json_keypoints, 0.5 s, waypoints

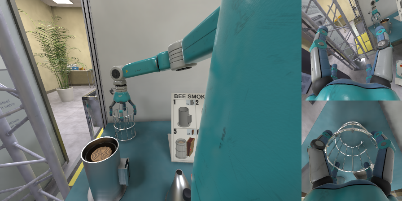R 516 -467 139, 0 0 -100, -81 -59 0, 110, tips 0 -63 124, 61 0 124, 0 60 123, -60 0 123. L 339 427 422, 56 -82 -14, -78 -57 26, 126, tips 0 73 123, 73 0 123, 0 -73 123, -73 0 123. Base. Head -60 20. Camera 122 -81 408, 47 -81 -34, -87 -50 0
{"right": {"points": [515.3, -467.1, 258.9, 568.1, -428.1, 139.2, 463.1, -504.9, 138.6], "thumb": [0.0, -63.5, 123.9], "index": [61.0, 0.0, 123.5], "middle": [0.0, 60.0, 123.4], "ring": [-59.6, 0.0, 123.4]}, "left": {"points": [272.0, 525.7, 437.9, 282.0, 385.6, 440.4, 395.7, 469.3, 402.9], "thumb": [0.0, 72.7, 123.1], "index": [72.8, 0.0, 123.1], "middle": [0.0, -72.8, 123.1], "ring": [-72.8, 0.0, 123.1]}, "base": [0.0, 0.0, 0.000], "head": [-1.048, 0.349]}

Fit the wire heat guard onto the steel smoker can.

{"right": {"points": [427.7, -365.5, 403.5, 514.0, -355.6, 302.5, 406.6, -386.8, 273.7], "thumb": [0.0, -54.2, 125.3], "index": [45.9, -1.0, 125.5], "middle": [0.0, 46.1, 125.2], "ring": [-45.1, -0.5, 125.5]}, "left": {"points": [271.9, 525.8, 437.8, 281.9, 385.7, 440.3, 395.7, 469.3, 402.9]}, "base": [-0.1, 0.0, 0.000]}
